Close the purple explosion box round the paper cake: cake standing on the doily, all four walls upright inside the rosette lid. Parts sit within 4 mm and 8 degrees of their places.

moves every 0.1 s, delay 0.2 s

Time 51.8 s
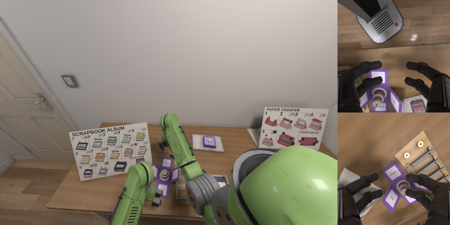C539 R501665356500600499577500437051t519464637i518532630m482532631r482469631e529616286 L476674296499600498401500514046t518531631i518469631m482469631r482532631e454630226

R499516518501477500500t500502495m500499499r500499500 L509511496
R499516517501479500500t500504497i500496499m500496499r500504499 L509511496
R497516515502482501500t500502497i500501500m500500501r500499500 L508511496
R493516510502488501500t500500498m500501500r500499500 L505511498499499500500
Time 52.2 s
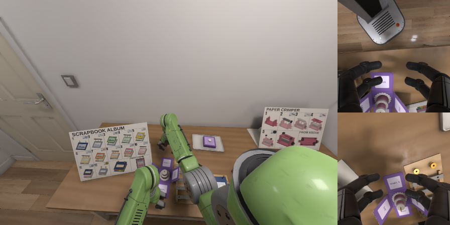C539 R501672364500600499594499467048t519466635i518530630m482531630r482469631e527617293 L480679295499600497401499515046t518531631i518469631m482469631r482532631e455633226

R489516505503494500500t500501497 L503512499
R486516502m500501500r500499500 L501513500
R486518501503500500500 L500512501
R489520500503500500500 L500512500
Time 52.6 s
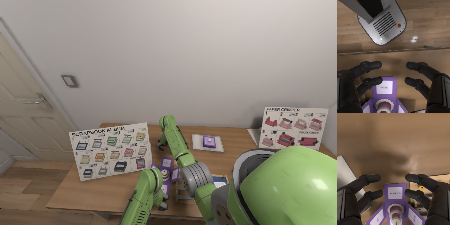C539 R498680370500600501599500486047t518468632i518531630m482531630r482469630e525619297 L483685294499600495401499514046t518531631i518469631m482469631r482532631e455635226

R493522499503500500500 L500511500499500500500
R496519499 L500510500
R499513499 L500509499
R500506499501500500500 L500506499
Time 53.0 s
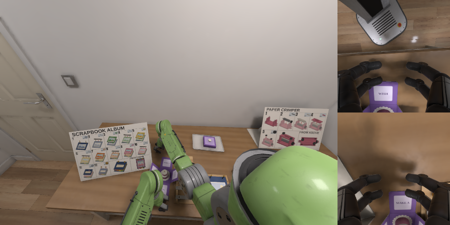C539 R493689370501600504599500486046t518469631i518531630m482531631r482469630e524623297 L483690295499600495401499514046t518531631i518469631m482469631r482532631e456637227

R500502499 L500503499
Re501510498 Lr500499500
R500502499e501510499 Le500500500
Rr500500501
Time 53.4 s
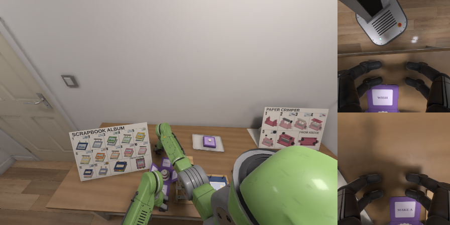C539 R493692371501600505599500486046t518469631i518531630m482531630r482469630e523624297 L483692295499600495401499514046t518531631i518469631m482469630r482532630e455638227

hold
L499502499
R500501496m500500501 L499502502
R499501493 L500501506m500499502r500499501
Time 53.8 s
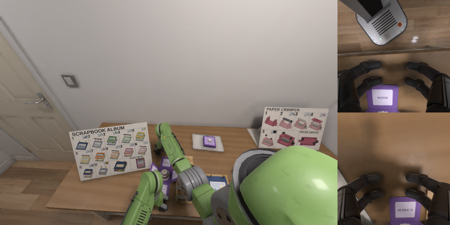C539 R493692371501600505599500486046t518469631i518531630m482531630r482469630e523626297 L483692295499600495401500514046t518531631i518469631m482469630r482531630e455638227

R499501492 L501501507500500500500
R499501493m500500501r500499501 L500501505
R499499494 L500500503
R500497496 L500497501r500501501
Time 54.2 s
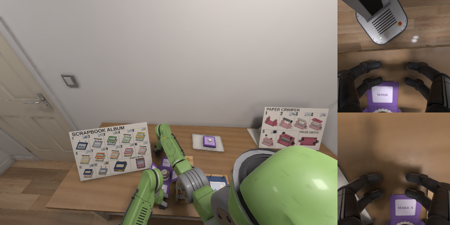C539 R492692369501600505599500486046t518469631i518531630m482531630r482470630e524626295 L483692297499600495401500514046t518531631i518469631m482469630r482530630e456637229

R500493497 L500493500
R500489497 L500489501r500501500
R500486496498500501500 L500485502502500500500
R500483494497500503500 L500483504503500500500
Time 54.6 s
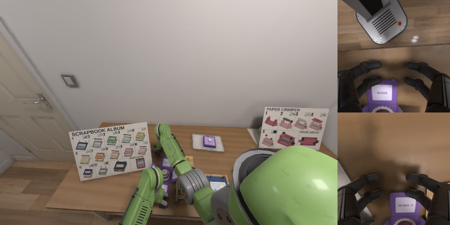C539 R492690368501600505599500486046t518469631i518531630m482531631r482469631e524626294 L483690298499600495401500514046t518531631i518469631m482468632r482531631e456637229

R499481491498500506500r500500499 L501482506503499500500
R499480489498500510500m500501500 L501481509503499500500m500500499
R499480486499500512500 L502481512
R499481484500500511500 L502483514501500500500
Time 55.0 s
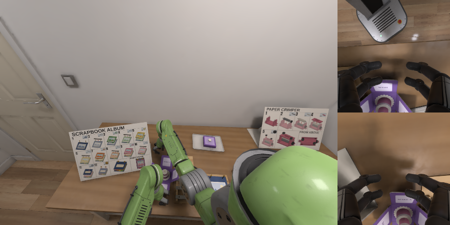C539 R492682366494600503599506487046t518469631i518531630m482531631r482469631e525624293 L483684300499600498401500514046t518531631i518469631m482468631r482531631e456635230

R498484482499501507500 L502484516502500501500
R497488481497501504500 L502486517504500504500
R497492481494500502500 L503490517506500506500
R497497481492500501500 L503495517508499506500
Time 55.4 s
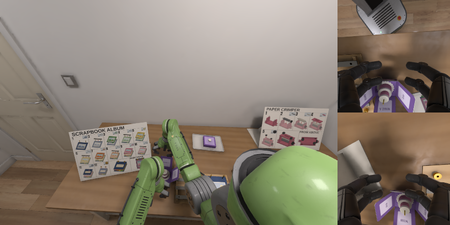C539 R491675359481598502597519486046t518469631i518531630m482531630r482469630e529624287 L484676307498600501401498514046t518531631i518469631m482469630r482531631e458632235

R497504482490500501500 L502501516511499506500m500500501
R497509481487500502500 L501507516513499506500
R497509483488500502500 L502508516513499505500
R497508484490500501500 L503507514512499504500
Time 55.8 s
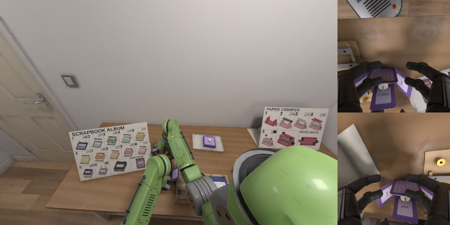C539 R490675352479597490597519484046t518469631i518531630m482531631r482469630e530623286 L485675314489598514402488512046t518531631i518469631m482469631r482531631e460632238

R498507485493500501500 L503506511508499502500
R499506487m500499500 L501506509
R499505490 L501505507
R499503494 L500504503
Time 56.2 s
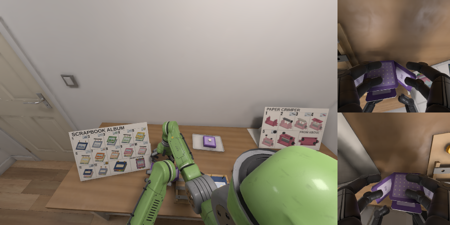C539 R489678345478595477597518482046t518469631i518531630m482532631r482469630e529623287 L486678321484595527402482509046t518531631i518469631m482469631r482531631e461636236

R499501497 L500501501
hold
R500499504501500500500 L499499494
R502497511502500500500 L498497487499500500500
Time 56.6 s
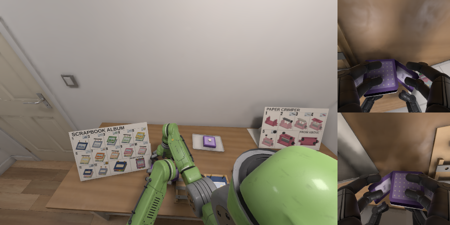C539 R488680343477595477597519482046t518469631i518531630m482531631r482469630e530624285 L486680323485595527402482509046t518531631i518469631m482469631r482531631e462636238

R503497516505500499500 L497498482495501498500
R503499518508500499500 L497500480492501495500
R502501521510500499500 L496504477489501493500
R503502524511500498500 L496506474487502492500
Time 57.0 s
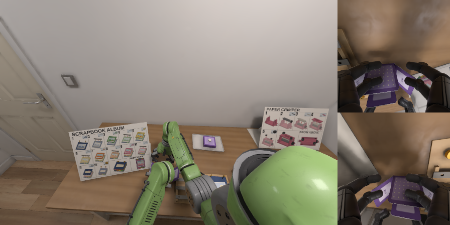C539 R489679348478596482597519483046t518469631i518531630m482531631r482469630e529624287 L485679317487596523402484510046t518531631i518469631m482469631r482531631e461636236

R503501526511500496500 L495503472487501492500
R503497527512500494500 L496499471487500494500
R502496518509500494500 L497497479491500497500
R501498506
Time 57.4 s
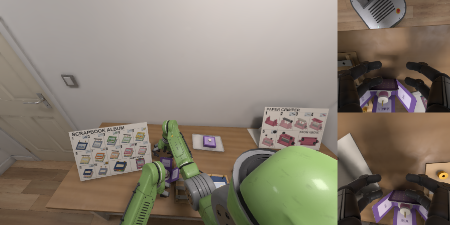C539 R491680360482598496597517486046t518469631i518531630m482531631r482469630e529625289 L484681306498600506401498513046t518531631i518469631m482469631r482531631e458636232

hold
hold
hold
hold
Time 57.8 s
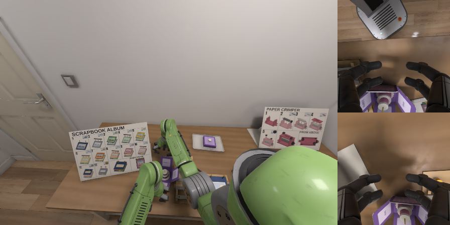C539 R491679363486599502598514487046t518469631i518531630m482531631r482469630e528625291 L484680302500600500401500514046t518531631i518469631m482469631r482531631e457634231

R500500500 L500500499
hold
hold
hold
R502494499t500497503i500505505m500505504r500495505 L499497499t500503503i500496504m500495504r500504504
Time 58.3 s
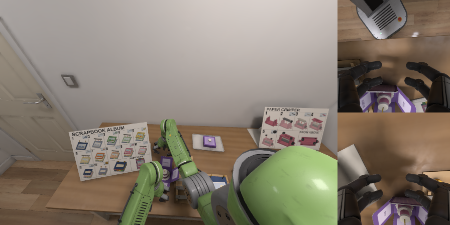C539 R491680364486599502598514486046t518469631i518531630m482531631r482469630e528625291 L484681302500600500401500514046t518531631i518469631m482469631r482531631e457634231

R505487500t500493509i500507511m500511512r500493511 L498494499t500507509i500490512m500490512r500510512
R510481501500501500500t500487515i500511514m500511514r500489514 L497490498t500515515i500490514m500490514r500510514
R515479502500502500500t500485512i500515511m500515511r500485511 L496486497t500517512i500485511m500485511r500515511
R522482505499504499500t500484506i500519506m500517505r500481506 L496485498500501500500t500518506i500482505m500483505r500517505
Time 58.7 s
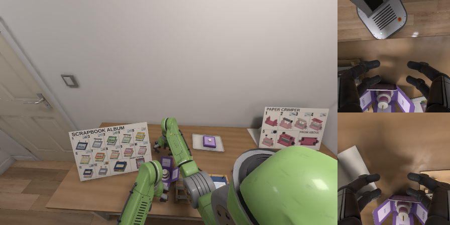C539 R493676364486599502598514486058t519464637i518537638m482539639r482463638e528624291 L483679302500600500401500514058t518536637i518462639m482461639r482538639e457634231

R528487508499507499500t500483502i500520503m500519502r500480503 L495486499500502500500t500517502i500481502m500481502r500519502
R533493511499509498500t500480500i500519500m500519500r500481500 L495489501502505499500t500513500i500486500r500514500
R536498511499510498500i500513500m500513500r500487500 L495493502503507498500
R537500511499511498500t500491500 L494496503504509498500
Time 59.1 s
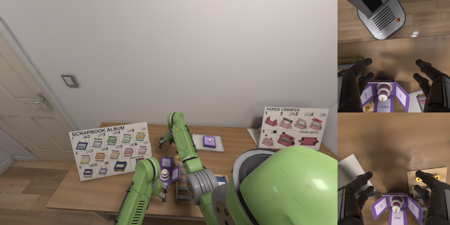C539 R503669367487599502597513478101t519443647i518560647m482559647r482440647e530621292 L481673302500600501401500516102t518559647i518441647m482441647r482559647e457631231

R536499511499511498500i500502500 L494498504504511498500i500499500
R536499511499510498500 L494500504504511497500m500499500
R536499511499510498500t500501500 L494500505505511497500e496500495
R536499511500511497500 L494499505505511497500
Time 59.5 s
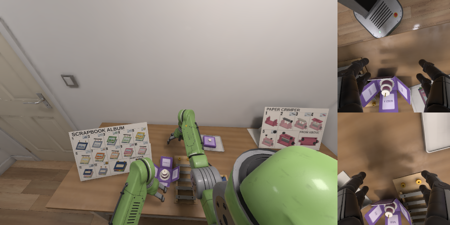C539 R519669372490599502592510463123t519430647i518569647m482569647r482431647e534620295 L479672304504600506405502530111t518563647i518437646m482437647r482563646e455632229

R537499511500511497500 L495499505505512497500
R537500510499511498500 L495500504505512497500
R536499511499510498500 L494499504505511497500
R536498511500510498500 L494499505505511497500
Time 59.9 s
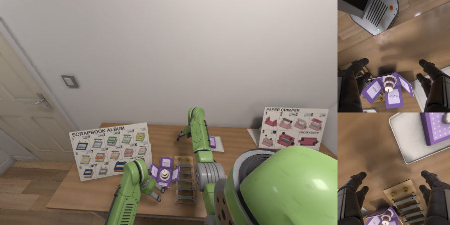C539 R535670378493600502586507449121t519431647i518569647m482569647r482431647e538619299 L477672307511599512412504546111t518564647i518436646m482437647r482563646e454633228

R536498511500511498500 L494499505505511498500
R536499511499511498500 L494499505505511498500
R536499511499510498500 L494499504505511497500
R536499511500510497500 L494499505505511497500
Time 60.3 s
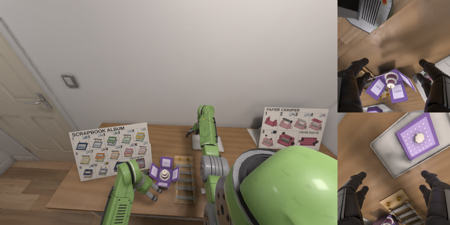C539 R551670383495600502576505436121t519431647i518569647m482569647r482431647e543617305 L474672309517597517421503561111t518564647i518436646m482437647r482563646e453634226

R536498511500511497500 L494499505505511497500
R534498510500510498500 L494499505505511497500
R531498509500509498500 L495499504504510497500
R523499507500507498500 L496500502503507498500
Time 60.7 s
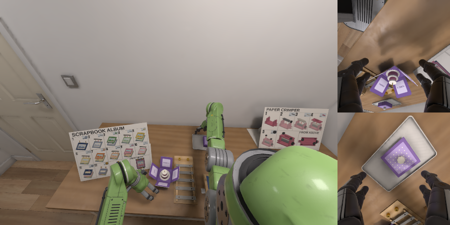C539 R567670388498600500566502424121t519431647i518569647m482569647r482431647e549614312 L472672312524595520432502573111t518564647i518436646m482437647r482563646e452634226

R515499504500505499500 L497500501502505499500
R507498501
R502498499
hold
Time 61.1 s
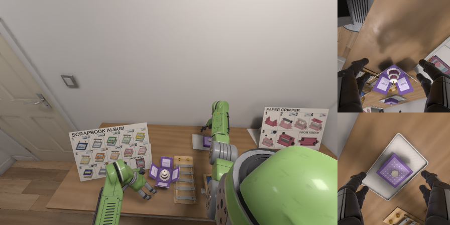C540 R576670391499600500558500419121t519431647i518569647m482569647r482431647e554612317 L471672314528594521440500580111t518564647i518436646m482437647r482563646e451635226

hold
R500505499t500502500i500497500m500497500r500503500
R500513499t500504500i500495500m500495500r500505500
R499521499t500504500r500505500
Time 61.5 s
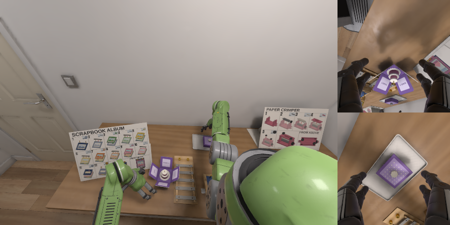C539 R576670391500600500558500419121t519431647i518569647m482569647r482431647e555612317 L471672314528594521440500580111t518564647i518436646m482437647r482563646e451635226

R500524499t500503500i500496500m500496500r500505500
R500522498t500502500i500496500m500496500r500505500
R500518498t500502500i500496500m500496500r500504500 L500499499501500500500
R499514498t500503500i500496500m500496500r500504500
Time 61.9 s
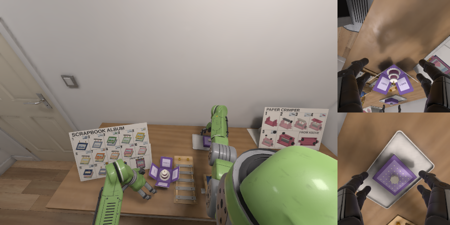C539 R576680391500600500558500419111t519436647i518563647m482563647r482437647e555615317 L471672314528594521440500580111t518564647i518436646m482437647r482563646e451635226

R499510498t500503500i500496500m500496500r500505500
R499505499t500503500i500495500m500495500
Rt500503500i500495500m500495500r500505500
R500499499t500503500i500495500m500495500r500505500
